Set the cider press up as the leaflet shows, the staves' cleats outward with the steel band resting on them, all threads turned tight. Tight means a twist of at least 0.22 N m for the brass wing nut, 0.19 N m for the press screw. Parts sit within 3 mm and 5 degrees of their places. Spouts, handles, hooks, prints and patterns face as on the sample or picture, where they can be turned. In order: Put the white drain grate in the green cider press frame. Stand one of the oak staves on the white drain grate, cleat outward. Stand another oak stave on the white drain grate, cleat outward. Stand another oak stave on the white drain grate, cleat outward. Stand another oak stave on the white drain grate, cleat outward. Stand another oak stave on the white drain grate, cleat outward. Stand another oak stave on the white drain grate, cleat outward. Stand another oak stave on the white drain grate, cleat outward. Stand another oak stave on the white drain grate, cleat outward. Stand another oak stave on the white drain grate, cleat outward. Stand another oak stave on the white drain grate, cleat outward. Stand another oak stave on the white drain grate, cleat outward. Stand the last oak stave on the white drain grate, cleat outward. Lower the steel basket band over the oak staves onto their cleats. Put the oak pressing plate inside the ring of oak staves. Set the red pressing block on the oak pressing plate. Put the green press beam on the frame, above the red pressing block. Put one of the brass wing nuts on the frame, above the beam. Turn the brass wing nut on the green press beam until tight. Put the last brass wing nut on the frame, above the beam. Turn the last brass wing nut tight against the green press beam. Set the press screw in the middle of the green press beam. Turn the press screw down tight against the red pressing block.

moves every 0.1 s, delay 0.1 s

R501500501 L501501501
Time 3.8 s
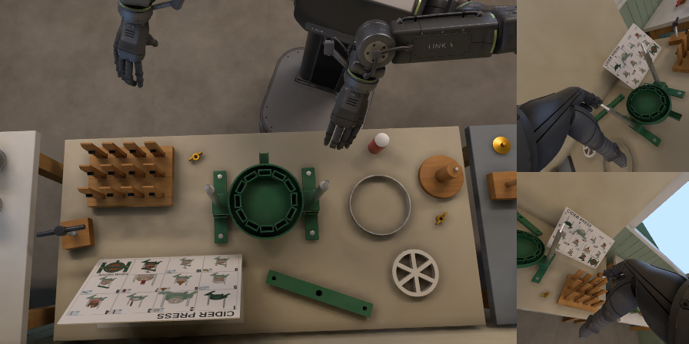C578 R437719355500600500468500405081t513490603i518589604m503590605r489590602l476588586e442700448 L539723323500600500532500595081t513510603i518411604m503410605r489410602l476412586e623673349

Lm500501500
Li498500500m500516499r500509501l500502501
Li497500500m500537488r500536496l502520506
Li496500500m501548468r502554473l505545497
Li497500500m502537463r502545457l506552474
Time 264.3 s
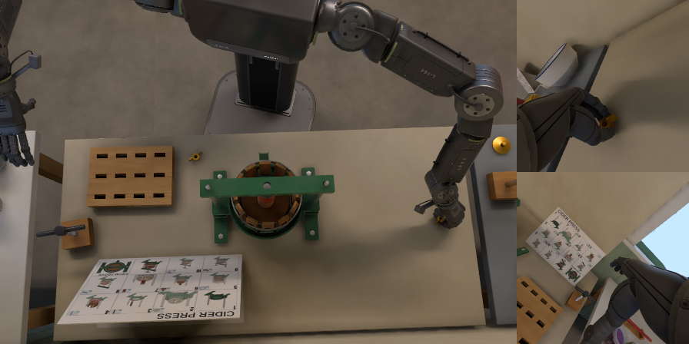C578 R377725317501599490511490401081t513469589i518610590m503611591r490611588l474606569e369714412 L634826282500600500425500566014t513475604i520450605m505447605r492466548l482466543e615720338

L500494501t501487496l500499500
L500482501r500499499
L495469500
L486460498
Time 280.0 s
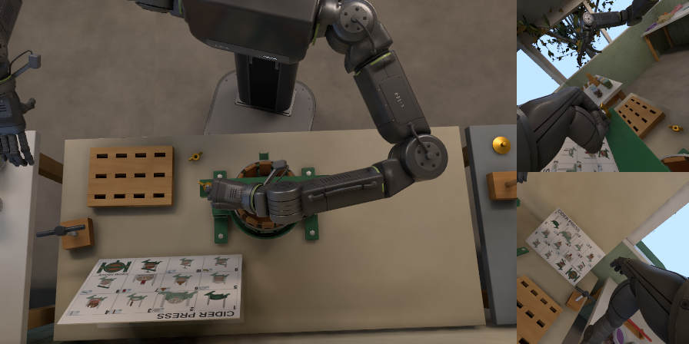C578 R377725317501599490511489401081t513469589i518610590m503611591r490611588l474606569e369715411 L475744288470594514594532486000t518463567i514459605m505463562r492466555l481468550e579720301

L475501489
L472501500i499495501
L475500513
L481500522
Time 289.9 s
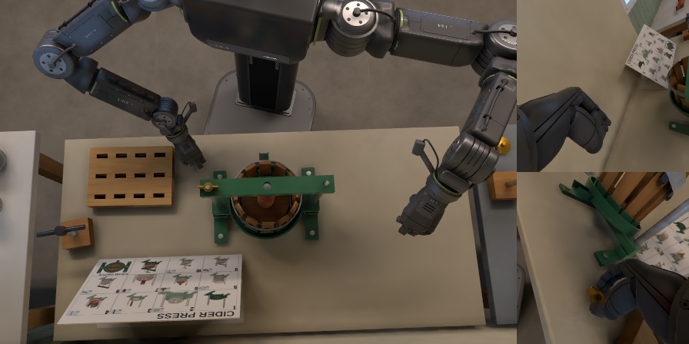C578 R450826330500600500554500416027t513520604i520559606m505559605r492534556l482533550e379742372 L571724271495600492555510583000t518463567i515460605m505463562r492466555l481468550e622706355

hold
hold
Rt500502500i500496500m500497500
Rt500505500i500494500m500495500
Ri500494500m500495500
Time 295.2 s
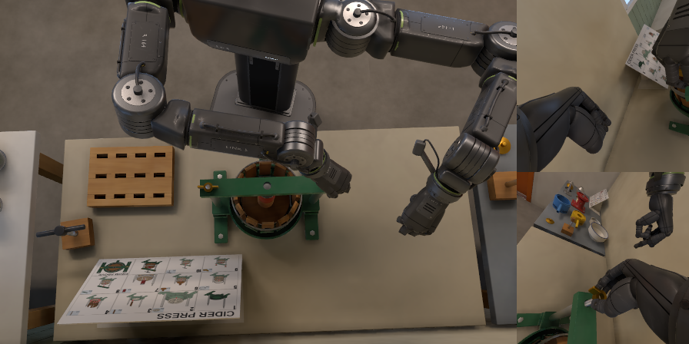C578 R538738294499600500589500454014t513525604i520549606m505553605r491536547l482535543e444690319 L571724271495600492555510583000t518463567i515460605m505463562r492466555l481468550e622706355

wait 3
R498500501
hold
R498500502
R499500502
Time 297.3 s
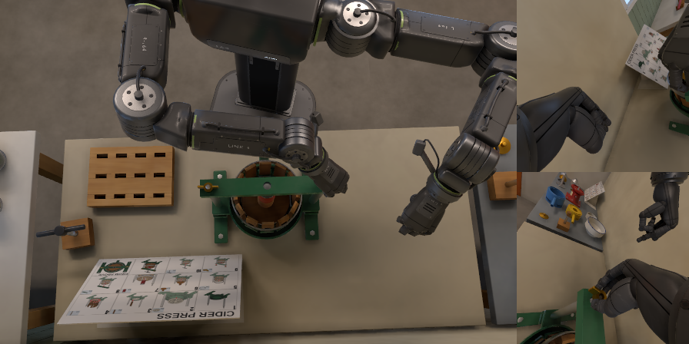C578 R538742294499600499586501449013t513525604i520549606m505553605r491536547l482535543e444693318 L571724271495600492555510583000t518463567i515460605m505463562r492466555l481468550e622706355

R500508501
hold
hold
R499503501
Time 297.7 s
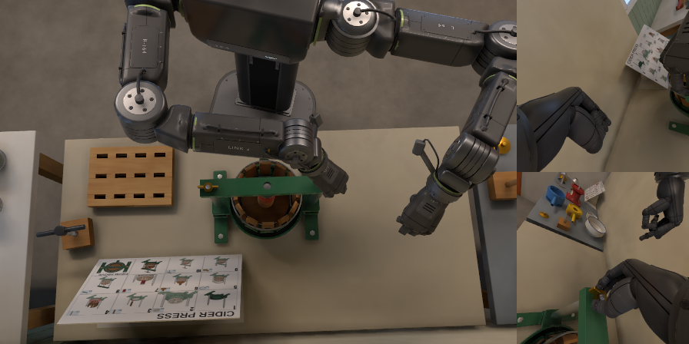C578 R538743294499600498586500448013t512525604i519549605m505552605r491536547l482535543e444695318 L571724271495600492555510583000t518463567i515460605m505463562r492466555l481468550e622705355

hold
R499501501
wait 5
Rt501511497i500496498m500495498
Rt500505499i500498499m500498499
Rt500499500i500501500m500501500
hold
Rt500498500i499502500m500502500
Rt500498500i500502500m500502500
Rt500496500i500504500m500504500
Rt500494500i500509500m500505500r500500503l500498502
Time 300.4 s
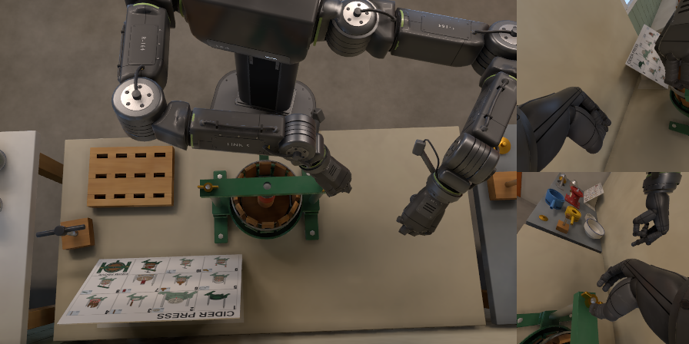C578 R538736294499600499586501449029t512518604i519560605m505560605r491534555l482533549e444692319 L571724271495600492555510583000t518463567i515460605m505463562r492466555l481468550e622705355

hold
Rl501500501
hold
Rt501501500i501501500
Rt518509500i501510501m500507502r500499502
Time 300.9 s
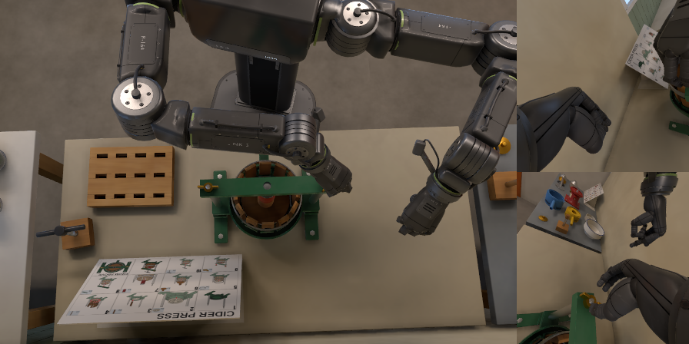C578 R538735294499600499586501449029t512519604i520560605m505560605r491534555l482533550e444692319 L571724271495600492555510583000t518463567i515460605m505463562r492466555l481468550e622705355

Rt537525491i502536494m500528503r500500517l500499506
Rt543542478i502550484m500548496r497527542l495509528
Rt527552465i501543481m499556482r494572536l488541536
Rt504547464m499542478r494586508l483567516
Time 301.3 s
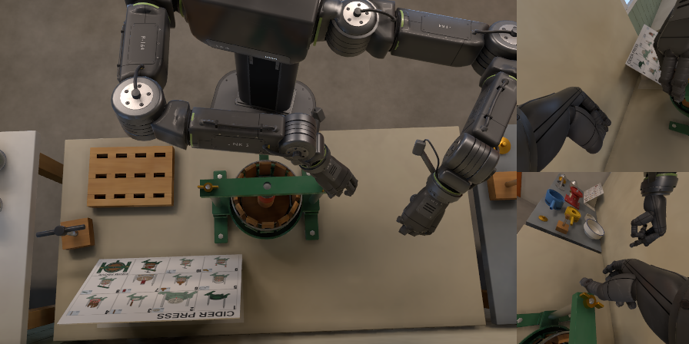C578 R538735294499600499586501448039t559555586i522607594m505606603r489556598l479541578e444692319 L571724271495600492555510583000t518463567i515460605m505463562r492466555l481468550e622705355

Rt490531476i500510491l486558498
Rt495511491i500505495m499504497r500520490l493529490
Rt497499502i496491508m499488509r500501500l498508494
Rt496486510i492464521m499449518r501472515l501493505
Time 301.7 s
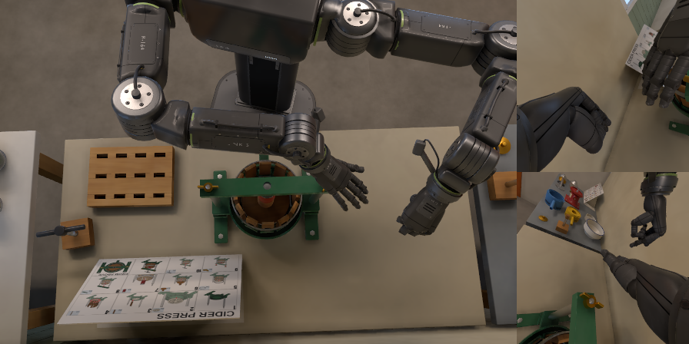C578 R538735294499600499586501449024t553583564i521616587m504623591r486616588l464597577e444692319 L571724271495600492555510583000t518463567i515460605m505463562r492466555l481468550e622705355

Rt486475511i493437521m500420495r504433504l508461510
Rt476466505i496436510m502426466r506424476l515438490
Rt472465497i499459501m503458458r505446455l514446469
Rt480477494l512473466
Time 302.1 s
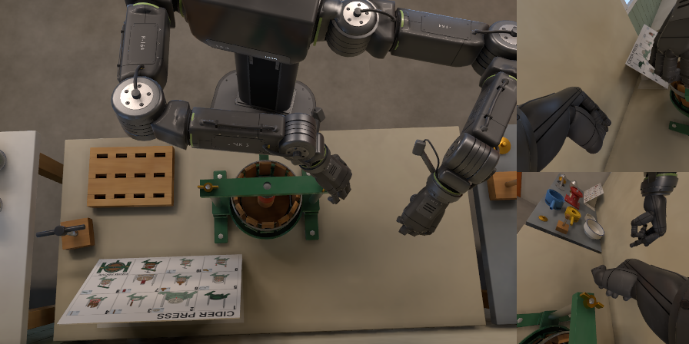C578 R538735294499600499586501449000t530552574i514548607m505538572r491537573l477537572e444692319 L571724271495600492555510583000t518463567i515460605m505463562r492466555l481468550e622705355

Rm500499492
Rt496496497i500498499m500500497l501500493
R500501500499498498500t498497498l500500496
R501503497498493490500t498497498i501496499
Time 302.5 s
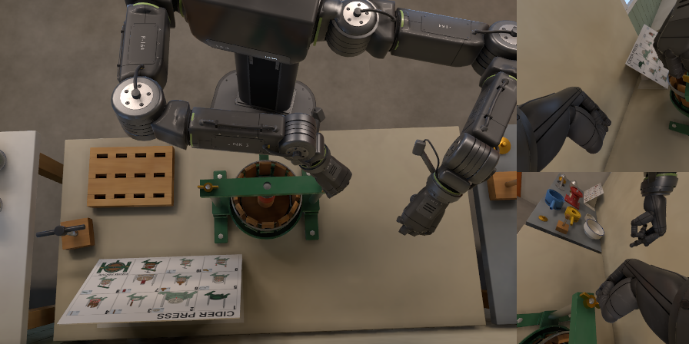C578 R538735294499600498586500449000t519539569i514543605m505537563r492534556l481533551e444692319 L571724271495600492555510583000t518463567i515460605m505463562r492466555l481468550e622705355

R502505494497487482500i500499500
R503507491497483476500i500498500
R503510490497482475500i500498499
R503518491498486479500
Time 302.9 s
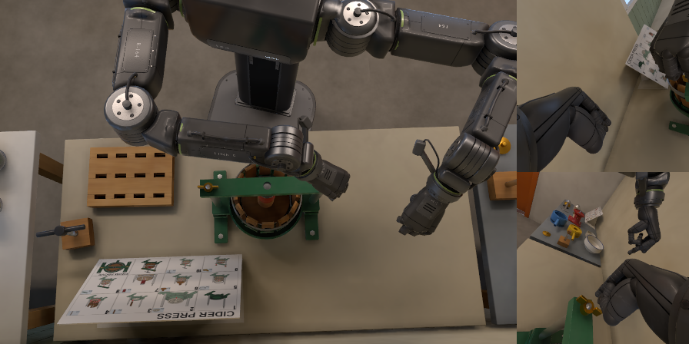C578 R540737292521598498591480464000t518537567i514541605m505537562r492534556l481532550e437703317 L571724271495600492555510583000t518463567i515460605m505463562r492466555l481468550e622705355

R499523492498491486500e487535502
R491520490499496492500i500499500
R482511490i500498500
R475505496i500499500
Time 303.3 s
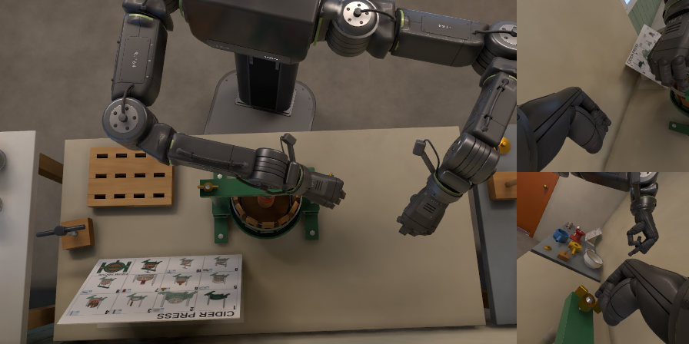C578 R539743288533594499590468471000t518537567i514540604m505537562r492534556l481532550e432713318 L572724271495600492555510583000t518463567i515460605m505463562r492466555l481468550e622705355

R473502505i500501500
R476501517i500501500
R484501525
R495501529i500501500
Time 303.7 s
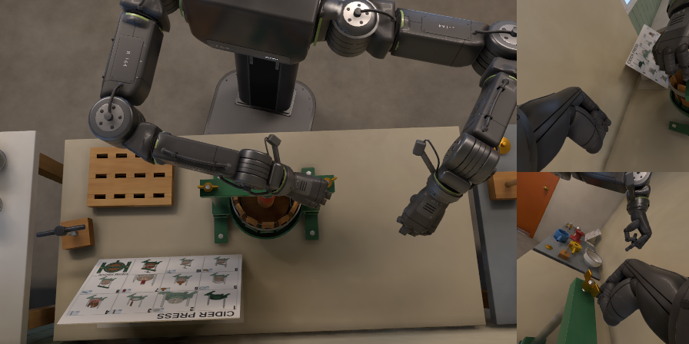C578 R531743291534594498590467471000t518537567i515539604m505537562r492534556l481532550e424714320 L571724271495600492555510583000t518463567i515460605m505463562r492466555l481468550e622705355

R506501529
R518500523i500502501
R525500515
R528500503e528494493
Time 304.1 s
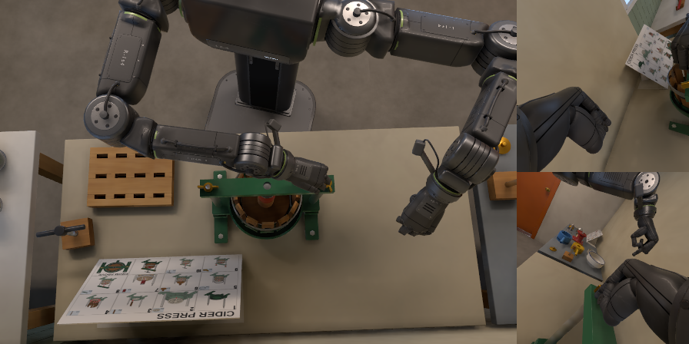C578 R535743298534594499590467471000t518537568i515539604m505537562r492534556l481532550e426713319 L571724271495600492555510583000t518463567i515460605m505463562r492466555l481468550e622705355

R526501491i499503501e527495494
R518501480e522500496
R508501474i499504501e517503497
R495501473e506504499
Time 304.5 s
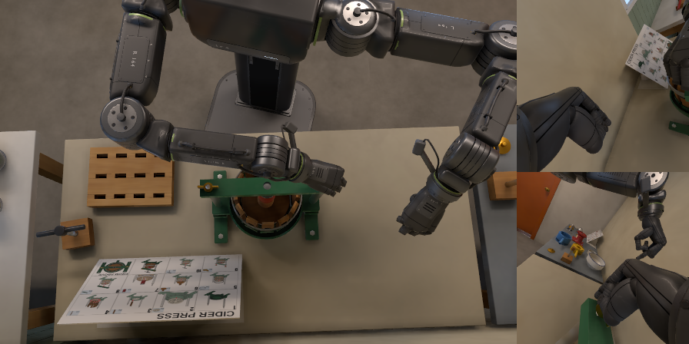C578 R542743294533594499590468471000t518537568i515539604m505537562r492534556l481532550e434713318 L572724271495600492555510583000t518463567i515460605m505463562r492466555l481468550e622705355

R484501477i499503501
R475501484
R471501495i499504501
R472501509
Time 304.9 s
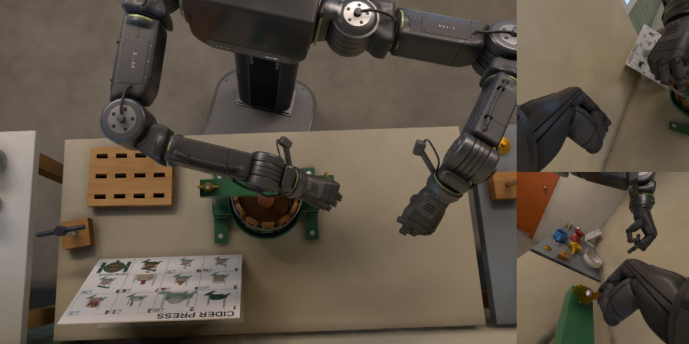C578 R536743287534594499590467471000t518537567i514543605m505537562r492534556l481532550e430714318 L572724271495600492555510583000t518463567i515460605m505463562r492466555l481468550e622705355

R477501520i500499500
R487501527i499500500
R498500530i500499500
R511500528e502494499
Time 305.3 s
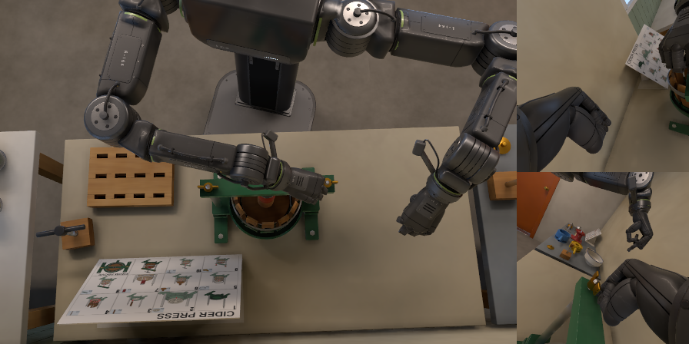C578 R531744294534594498590467471000t518537567i514544606m505537562r492534556l481532550e423714320 L571724271495600492555510583000t518463567i515460605m505463562r492466555l481468550e622705355

R520500522e513494496
R527500511i500497499e522494494
R528501499
R524501486
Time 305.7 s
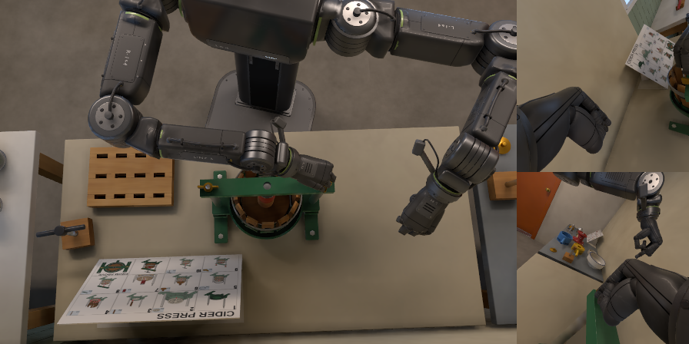C578 R538744298534594499590468471000t518537567i515538604m505537562r492534556l481532550e429712319 L571724271495600492555510583000t518463567i515460605m505463562r492466555l481468550e622705355

R516501478
R504501473
R492501474
R481501479
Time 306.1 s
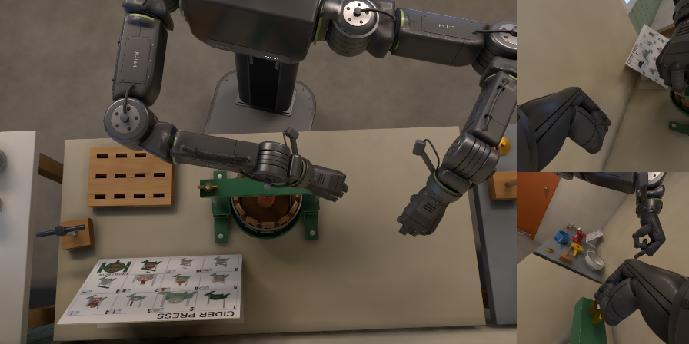C578 R541744291533594499590468471000t518537567i515539604m505537562r492534556l481532550e434713318 L572724271495600492555510583000t518463567i515460605m505463562r492466555l481468550e622705355

R473501487i499502501
R470501500
R472501512
R480501522
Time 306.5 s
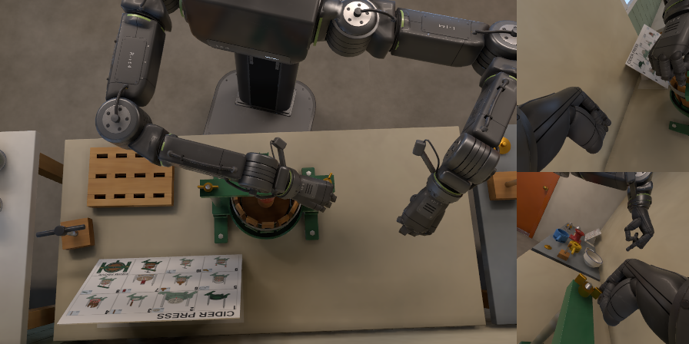C578 R533744289534594499590467471000t518537567i514542605m505537562r492534556l481532550e427714319 L571724271495600492555510583000t518463567i515460605m505463562r492466555l481468550e622705355

R490501528e483492504
R503501530
R514500527i500498499
R523500518
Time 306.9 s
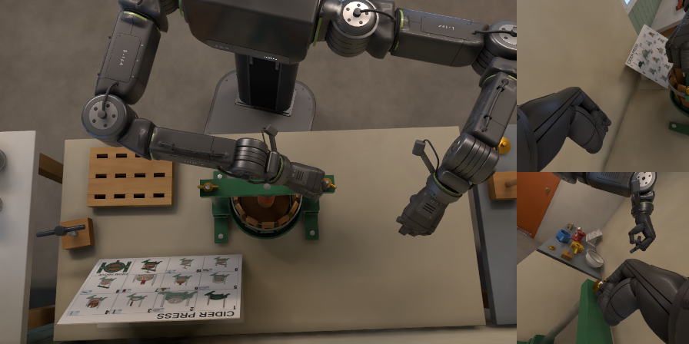C578 R532744297534594498590467471000t518537567i515540604m505537562r492534556l481532550e424713320 L571724271495600492555510583000t518463567i515460605m505463562r492466555l481468550e622705355

R527501508
R527501495i499503501
R522501484t500501500i499505502
R512501476
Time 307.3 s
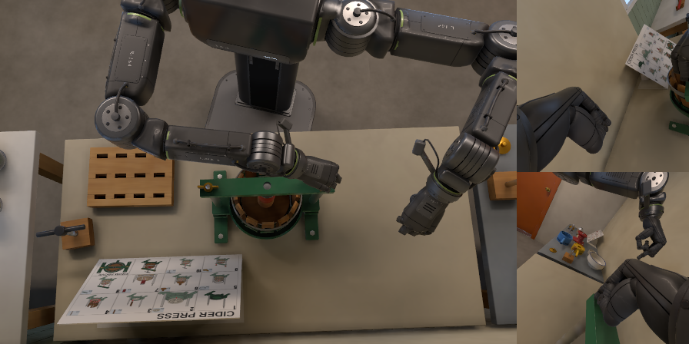C578 R541744297533594499590468471000t518536568i515537603m505537562r492534556l481532550e432713318 L571724271495600492555510583000t518463567i515460605m505463562r492466555l481468550e622705355

R501501473i499503501
R488501475i499503501
R478501480
R472501491
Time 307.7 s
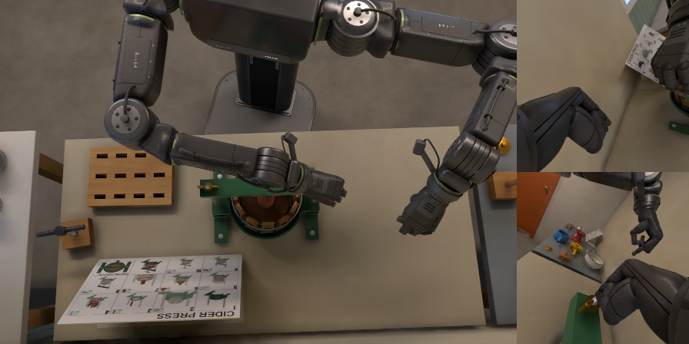C578 R539744289533594499590468471000t518537567i514542605m505537562r492534556l481532550e433714318 L572724271495600492555510583000t518463567i515460605m505463562r492466555l481468550e622705355

R471501503e472498506
R474501516
R482500524i500498499
R494500529
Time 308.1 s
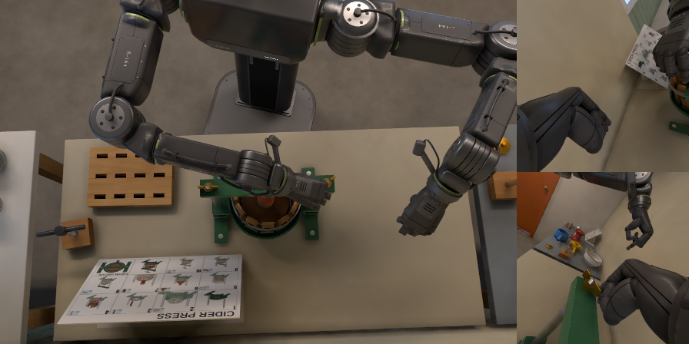C578 R531744291534594498590467471000t518537567i514544606m505537562r492534556l481532550e424714320 L571724271495600492555510583000t518463567i515460605m505463562r492466555l481468550e622705355

R506500529i500498499
R517501525
R525501516i500497499
R528501504
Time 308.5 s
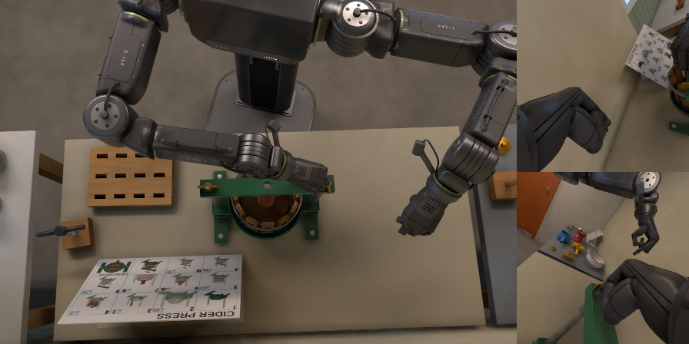C578 R535744298534594499590467471000t518537567i514540604m505537562r492534556l481532550e426713319 L571724271495600492555510583000t518463567i515460605m505463562r492466555l481468550e622705355

R527501491i500499500
R519501481i500500501
R509501474i500500501
R497501471i500501501
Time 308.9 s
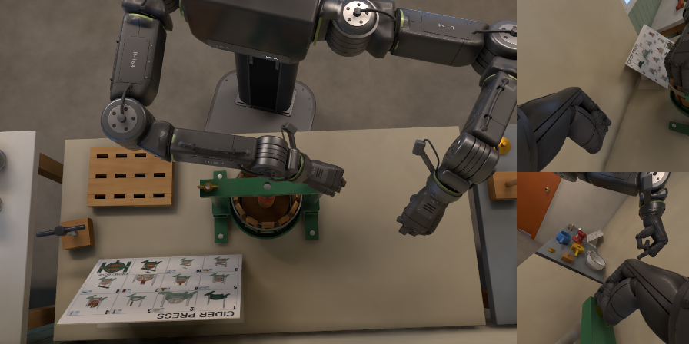C578 R542745294533594499590468471000t518537567i515537604m505537562r492534556l481532550e434713318 L572724271495600492555510583000t518463567i515460605m505463562r492466555l481468550e622705355

R486500474i499502501
R476503482i499504501e484502503
R471502493e477499504
R474501503
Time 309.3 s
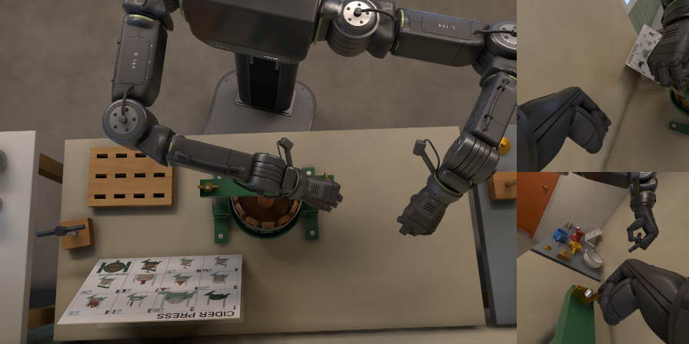C578 R537745287533594499590468471000t518537567i514542605m505537562r492534556l481532550e430714318 L572724271495600492555510583000t518463567i515460605m505463562r492466555l481468550e622705355

R481500509i499503501
R488500510i500498500
R493500509i501496499
R496500508i501493498
